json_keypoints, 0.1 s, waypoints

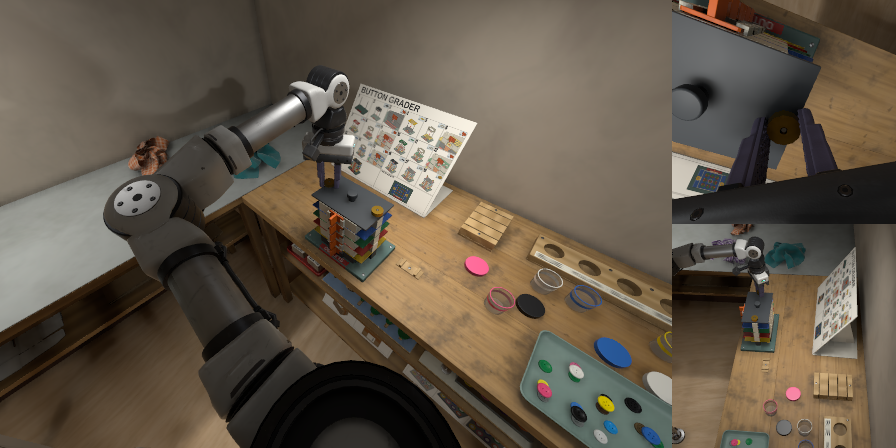R 762 118 187, 0 0 -100, 0 100 0, 27. Base. Head 10 47. Camera 249 14 594, 67 11 -73, 17 -99 0
{"arm": {"points": [761.3, 117.3, 307.1, 761.4, 94.3, 187.1, 761.6, 140.8, 187.2]}, "base": [0.0, 0.0, 0.000], "head": [0.169, 0.822]}

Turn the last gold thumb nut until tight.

{"arm": {"points": [760.5, 116.3, 307.5, 759.2, 88.4, 187.4, 762.2, 144.8, 187.6]}, "head": [0.172, 0.821]}
